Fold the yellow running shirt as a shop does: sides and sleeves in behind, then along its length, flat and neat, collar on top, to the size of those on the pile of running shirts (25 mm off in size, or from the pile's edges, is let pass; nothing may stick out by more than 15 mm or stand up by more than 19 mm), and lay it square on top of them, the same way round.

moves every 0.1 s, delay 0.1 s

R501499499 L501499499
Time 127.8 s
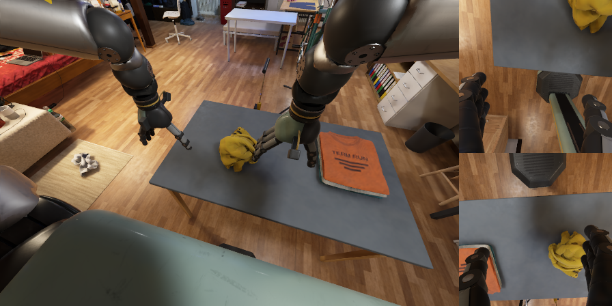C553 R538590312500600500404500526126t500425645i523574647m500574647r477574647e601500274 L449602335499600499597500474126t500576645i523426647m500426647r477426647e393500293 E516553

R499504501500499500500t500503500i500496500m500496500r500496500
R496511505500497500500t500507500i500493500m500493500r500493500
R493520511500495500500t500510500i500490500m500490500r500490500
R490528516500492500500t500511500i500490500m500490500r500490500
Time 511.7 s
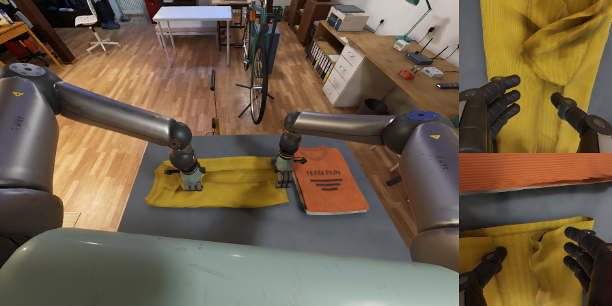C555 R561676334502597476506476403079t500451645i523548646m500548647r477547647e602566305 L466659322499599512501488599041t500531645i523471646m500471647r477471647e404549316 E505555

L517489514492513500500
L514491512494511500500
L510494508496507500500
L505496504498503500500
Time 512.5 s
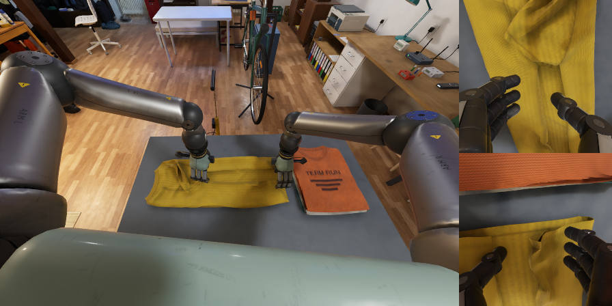C555 R562676334502597476506476403079t500451645i523548646m500548647r477547647e602566305 L473654328500600500521500598041t500531645i523471646m500471647r477471647e411545319 E505555

R500495497501508500500t500506500i500494500m500495500r500495500 L511500505500507500500t500495500i500504500m500505500r500505500
R501492495502512499500t500510500i500491500m500491500r500492500 L517499507500512500500
R502490493503516499500t500511500i500489500m500489500r500489500 L521499509500515500500t500499500i500501500m500501500r500501500
R501489493504517499500t500509500i500488500m500488500r500488500 L523499510501515500500t500496499i500502500m500502499r500502499e527496507
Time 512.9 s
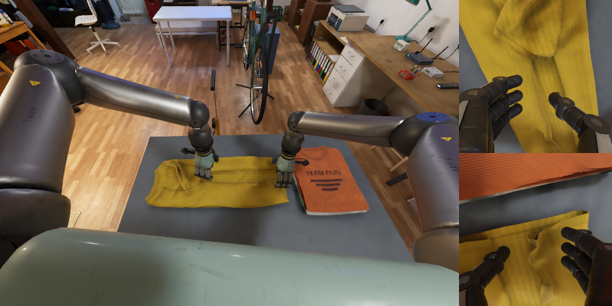C555 R562674332499598479491479403068t500457645i523542646m500542647r477542647e605565303 L479655331500600500534500594034t500527645i523474646m500475647r477475647e415545321 E505555

R501490493503517499500t500509500i500488500m500488500r500488500 L523499510501516500500t500499500i500501500m500501500r500501500
R500489494503517499500t500510500i500488500m500488500r500488500 L523498511500516500500t500497500r500502500
R500489494503517499500t500512500i500495500m500495500r500495500 L523498511500516500500t500493498i500503499m500504499r500504499
R500490493503517499500t500505500i500495500m500495500r500494500 L522500511500516500500t500500501i500501500m500500501r500500501
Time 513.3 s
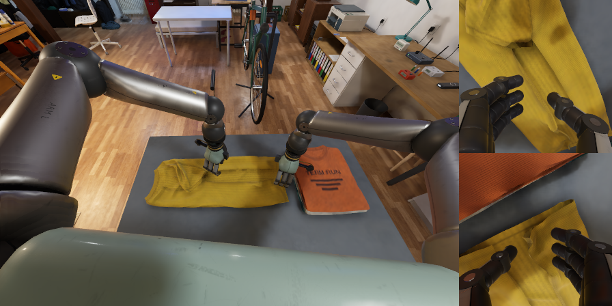C555 R562668330496599485466484407044t500467645i523528647m500529647r477529647e613564298 L489654337500600500555500583031t500525645i523475646m500476646r477476647e426542324 E505555

R500491492503517499500t500505500i500497500m500496500r500496500 L522500511500516500500t500501500r500499500
R500492492503517499500i500498500m500498500r500497500 L522501510501515500500m500498501
R500494492503518499500t500508498i500496499m500495499r500495499 L522501509501515499500
R500496492502517498500t500502500i500499500m500499500r500499500e506498495 L520502509500514499500t500501500
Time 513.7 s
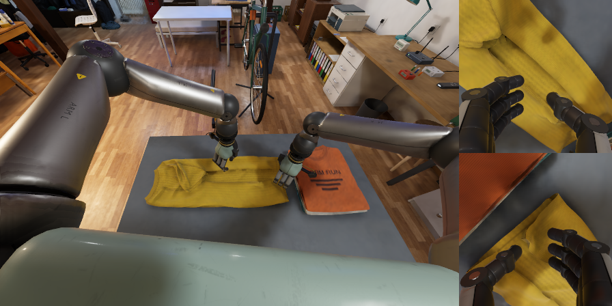C555 R562665327494599491442489419035t500472645i523525646m500525647r477525647e619564293 L499654342500600500574500567031t500525645i523476646m500476647r477476647e437542325 E505555

R499498492501517498500t500506498i500497499m500497499r500496499 L518502509500514500500
R499498493501517498500t500499500i500500501m500501500r500501500 L517503508500513500500
R500499492501517498500 L517503508501513500500
R500501491501517498500t500498501 L518504507501514500500
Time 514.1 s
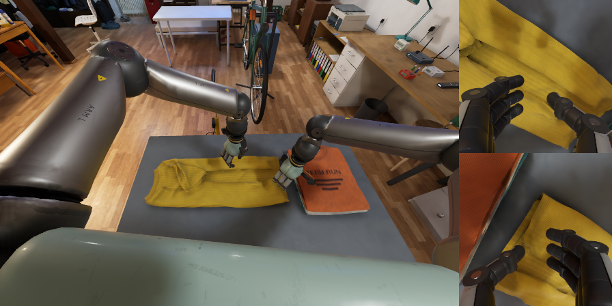C555 R562664324495600495423492437029t500476644i523523646m500523646r477523646e621563290 L508655346500600499586500551031t500525645i523476646m500476647r477476646e447543325 E505555

R500501490501518498500 L518504508501514500500
R501501491501518498500 L518504508500513500500
R500501491501517498500 L518504508500513500500
R499501491501517498500 L518504507500513499500
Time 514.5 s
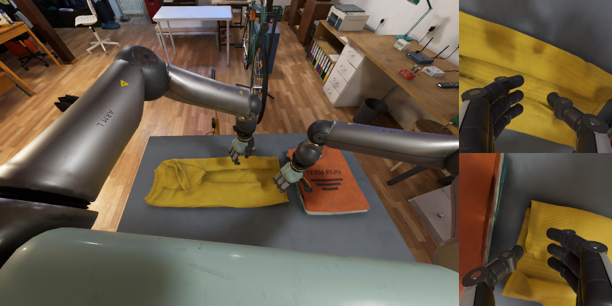C555 R563665321496600498408496460032t500475645i523524647m500524646r477524646e623565288 L516658350500600500595500531031t500525645i523476646m500476647r477476646e457544324 E505555

R499500491501517498500 L517504507500513499500
R500500491500518498500 L517504508501514500500
R500501491500517498500 L517503508501513500500e522512495
R500501493501514498500 L514503506500510500500e518515495
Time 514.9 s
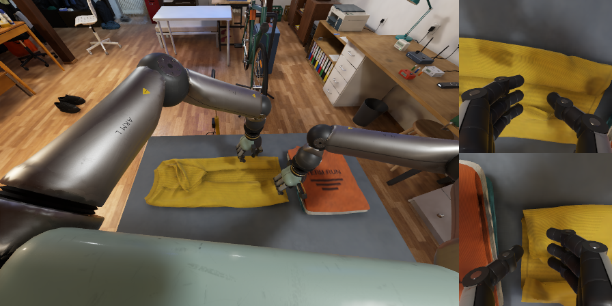C555 R563666317499600499401499486032t500474645i523524647m500524646r477524646e624567287 L524660354500600500599500511031t500525645i523476646m500476647r477476646e467546322 E505555

R500500495501510499500 L509502504500507500500e514511496
L504501501501504500500e508506498
hold
hold
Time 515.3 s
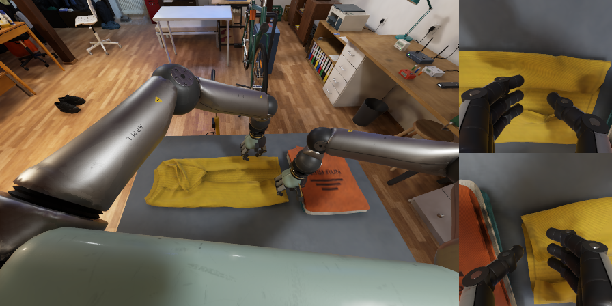C555 R563666316500600500400500498032t500474645i523524647m500524646r477524646e624568286 L528661356500600500600500502031t500525645i523476646m500476647r477476646e472551321 E505555

hold
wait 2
R498499499 L499498499
L498498499
hold
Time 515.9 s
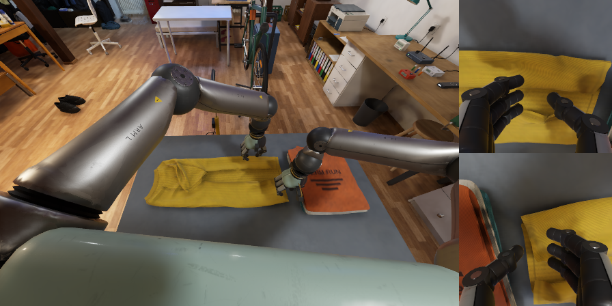C555 R563666316500600500400500498032t500474645i523524647m500524646r477524646e624568286 L528661356500600500600500502031t500525645i523476646m500476647r477476646e472550321 E505555

hold
hold
R498500499
R497500499 B500498500
R496499499 B500497500
